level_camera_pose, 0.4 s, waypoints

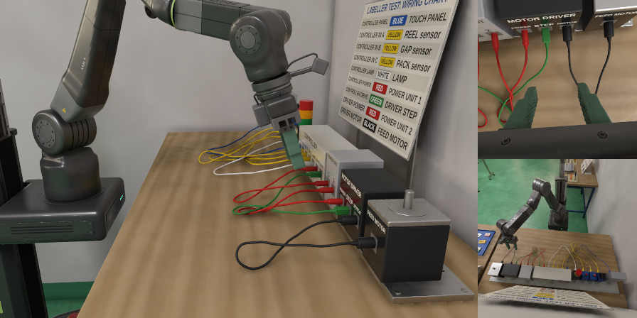R 101 211 677, 31 95 1, 6 -1 -100, 50. Base. Camera 1242, 0 30 95, 100 1 0
R525553419531595501506499400050 B500500500

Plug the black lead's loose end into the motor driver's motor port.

R507545427527596501505500400050
